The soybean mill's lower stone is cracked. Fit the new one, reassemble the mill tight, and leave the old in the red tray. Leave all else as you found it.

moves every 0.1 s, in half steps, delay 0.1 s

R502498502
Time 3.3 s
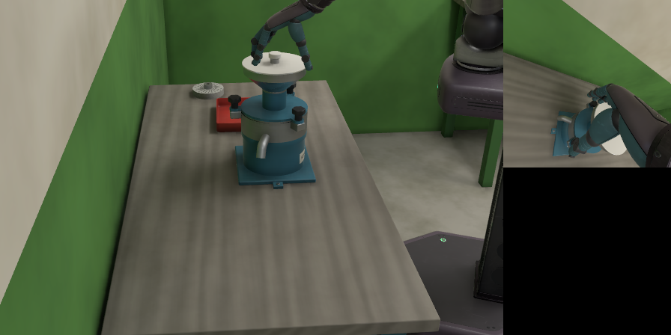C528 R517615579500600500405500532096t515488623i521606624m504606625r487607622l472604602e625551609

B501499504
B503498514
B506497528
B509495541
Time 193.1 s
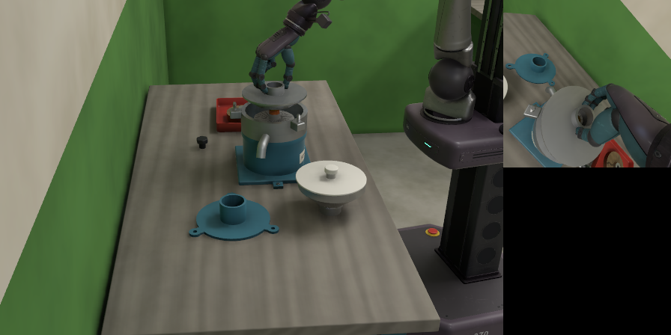C528 R515642614502600499406502466040t515520624i524575625m506574625r490543556l478542551e623570647

R502510502
R500508502
R500508502
R502510502
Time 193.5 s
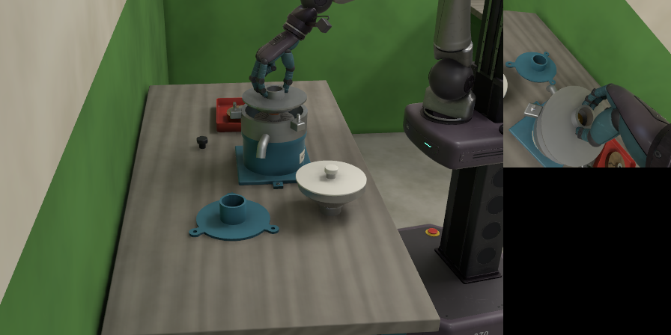C528 R515644614502600500406502466040t515520624i524575625m506574625r490543556l478542551e622570647

R502510502
R502510502
R502510502
R502510502
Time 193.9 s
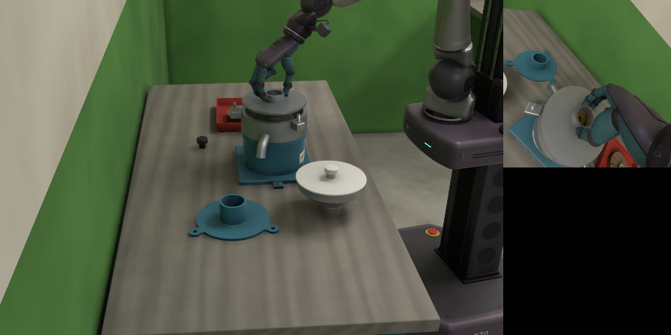C528 R515647614502600500406502466040t515520624i524575625m506574625r490543556l478542551e621570647

R502510502
R502510502
R502510502
R500510502
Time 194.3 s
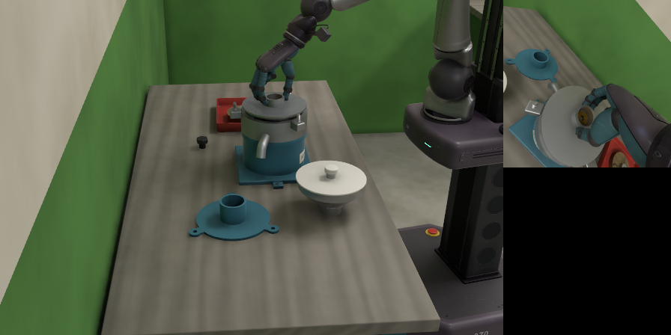C528 R515650614502600499406502466040t515520624i524575625m506574625r490543556l478542551e621570646

R500508502
R502508502
R502506502
hold
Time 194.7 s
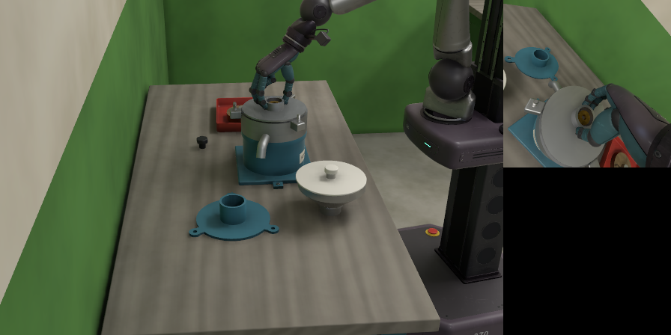C528 R515652614502600500406502466040t515520624i524575625m506574625r490543556l478542551e620571646

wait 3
R502500502t502530491i498483496m500486496
R502498502t501511498i499494499m500495499
Rt500499500i500501500m500501500
R502492502t500497500i500503500m500503500
R502476502t500496500i500505500m500505500
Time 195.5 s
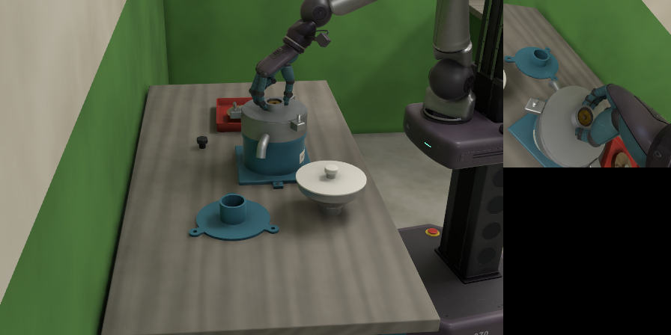C528 R515652614502600499406501466044t515517624i524576625m506576625r490543556l478542551e620571646

R500460498t500484499i500516499m500516499r500498503l501498503e510498498
R491454480500498500500t500478500i500521500m500521500r500499503l500499503
R482462455500496500500t500484500i500514500m500515500r500498506l500498505
R470480423500492500500m500506500r500499504l500499503
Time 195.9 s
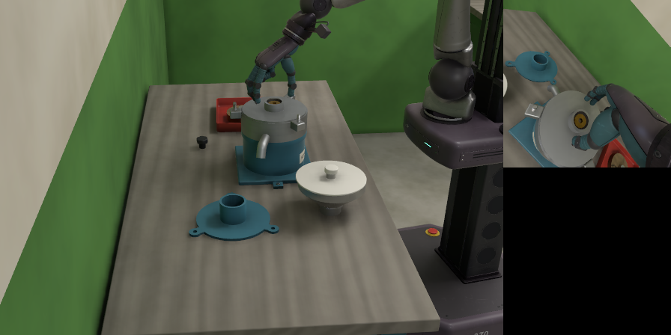C528 R514646612502600499406501465082t515499625i524596626m506595625r490542559l478541554e621570645

R461498400500490502500l500500503
R455516386500488502500t500501500r500500502l501500502
R453528382500486502500r500500502
R453536384500486500500r500500502l501500501
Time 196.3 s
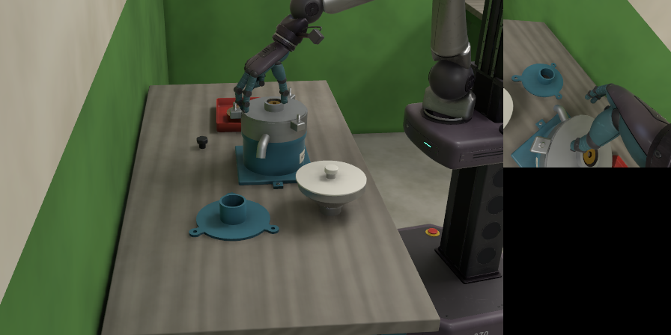C528 R507646595501600500408501460086t515496624i524597625m506597625r490541563l478540558e614574637

R455540386498486500500r500500502l500500501
R455546388498486502500
R455552390498486502500l500499501
R457560394498486502500
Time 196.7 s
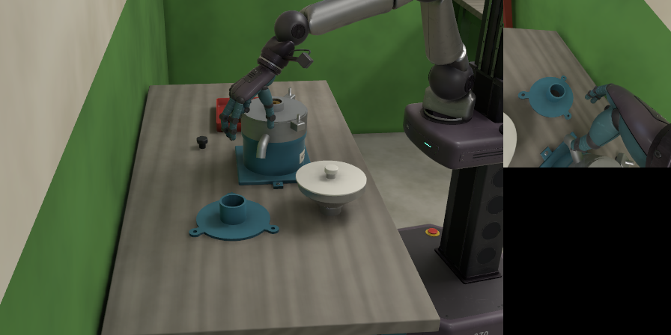C528 R499654574501600500412501452085t515497624i524597625m506597625r490541565l478540559e603582626

R459568398498486502500
R462576408500488502500e441580443
R468580419500490502500e448580448
R477576441498492502500e460566460
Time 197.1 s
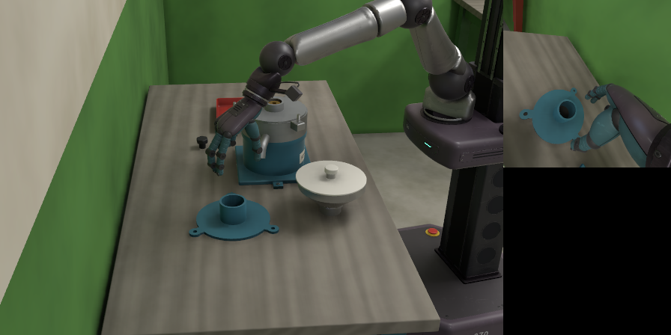C528 R492666556501600501416501445085t515497624i524597625m506597625r490541566l478539560e592594616

R488566466498494502500
R495542486
hold
hold
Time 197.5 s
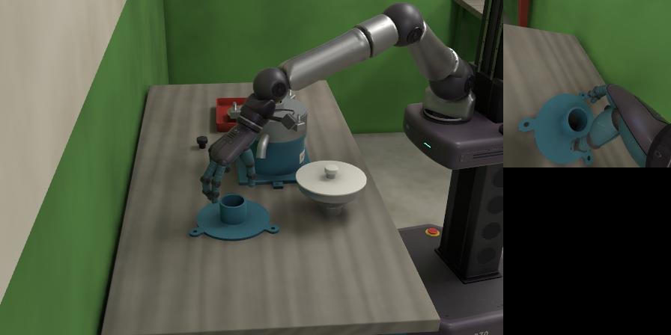C528 R490677550500600500418500442085t515497624i524597625m506597625r490541566l478539560e587603610

hold
hold
R500518504t500505500i500495500m500495500
R500538504
R502554504t500505500i500496500m500495500
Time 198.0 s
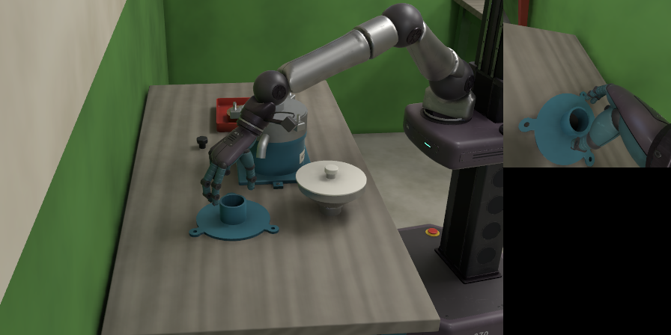C528 R490679550500600500418500442080t515500625i524594626m506594625r490541566l478539560e586604610

R502550502t500505500i500495500m500495500
R502534504t500505500m500495500
Rt500504500i500495500m500495500
Rt500504500i500495500m500495500
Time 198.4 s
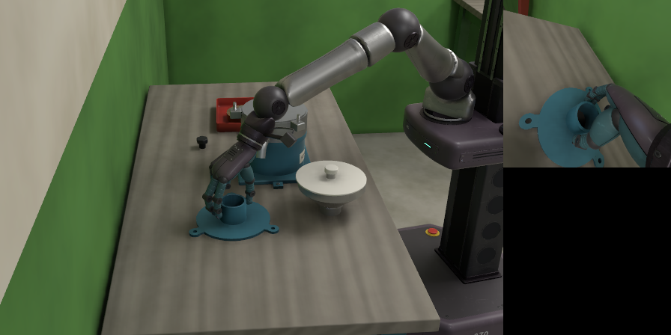C528 R490687550500600500418500442068t515506624i524588625m506588625r490541566l478539560e585606609

Rt500504500i500495500m500495500
Rt500504500i500495500m500495500
Rt500504500i500495500m500495500
Rt500504500i500495500m500495500
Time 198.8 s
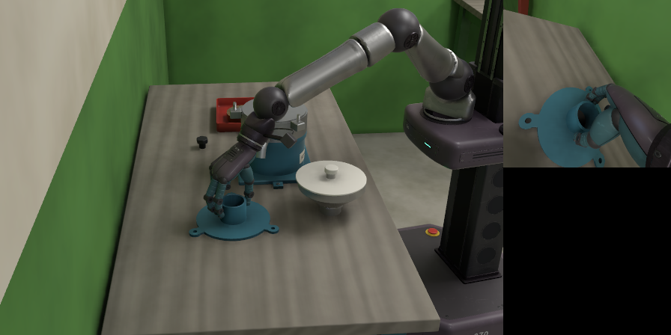C528 R490687550500600500418500442057t515510624i524582625m506582625r490541566l478539560e585606609

Rt500499500i499500500m500498500
R502498502t500512499i499494500m500494499r500500499l501500499
Rt501526496i499487499m500488497r500500497l501500497
Rt503536491i499482497m500483495
Rr500500497l501500497
Rt503537491i498480496m499481495r500500497
Rl501501498
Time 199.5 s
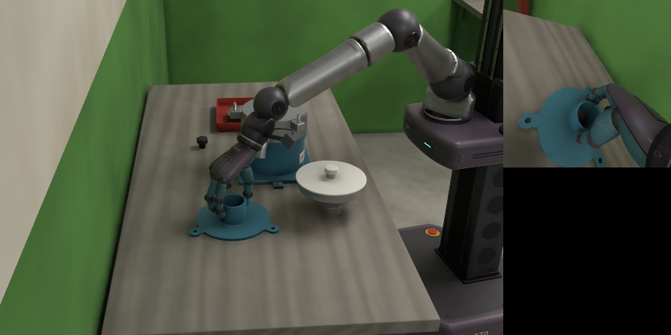C528 R490687550500600500418500442051t515514624i524580626m507579625r490540562l479539556e585606609

Rr500500497l500500498
hold
R502486502t504537490r500501497l500500498
R502464502
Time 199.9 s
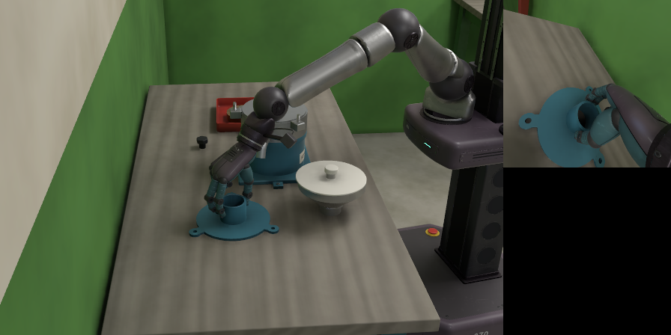C528 R490687550500600500418500442051t514513625i524579626m506579625r490540559l479539554e585606609

R502430502500504500500
R502396506500508500500r500501499l500501499
R505374514500512500500
R509366522498516500500
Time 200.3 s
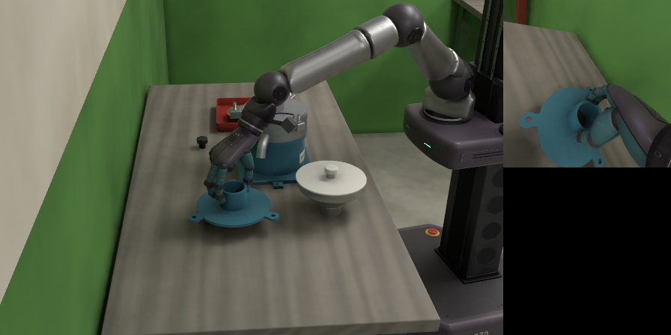C528 R491676550501600500417501445051t515513625i524579626m506579625r490542557l479540552e587604610

R511366532500518500500r499501499l500501499
R518370541500518500500
R522376553500520500500
R527382567500520500500
